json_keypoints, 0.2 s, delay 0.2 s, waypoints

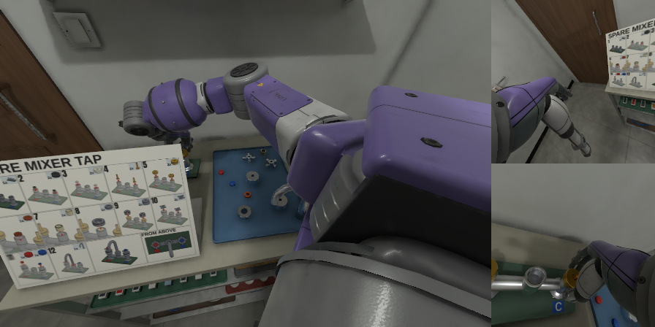R 581 -368 90, 0 -1 -100, 13 -99 1, 43, tips 14 18 124, 24 76 125, 6 76 125, -10 41 60. L 402 291 319, 0 0 -100, -100 0 0, 96, tips 15 12 123, 21 -106 124, 4 -106 125, -13 -107 122. Base. Head -60 43. Camera 124 -72 483, 37 -64 -68, -86 -51 0
{"right": {"points": [581.1, -367.8, 209.7, 577.1, -337.1, 89.5, 585.2, -399.7, 89.8], "thumb": [14.2, 17.8, 124.2], "index": [24.2, 75.7, 125.2], "middle": [5.9, 76.1, 124.8], "ring": [-9.9, 40.5, 59.5]}, "left": {"points": [401.4, 291.4, 438.9, 343.6, 291.0, 318.8, 459.6, 291.0, 319.0], "thumb": [15.1, 12.0, 123.1], "index": [21.1, -105.7, 124.2], "middle": [4.0, -106.2, 125.3], "ring": [-12.5, -106.9, 121.5]}, "base": [0.0, 0.0, 0.000], "head": [-1.038, 0.742]}

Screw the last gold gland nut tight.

{"right": {"points": [581.0, -368.6, 209.7, 552.0, -353.1, 89.8, 609.3, -384.5, 89.7], "thumb": [14.3, 17.3, 124.2], "index": [24.1, 77.1, 125.1], "middle": [5.8, 77.4, 124.7], "ring": [-9.9, 39.9, 65.1]}, "left": {"points": [401.6, 291.0, 439.4, 343.5, 290.9, 319.4, 459.5, 290.9, 319.3]}, "base": [-0.5, -0.3, 0.000], "head": [-1.037, 0.742]}
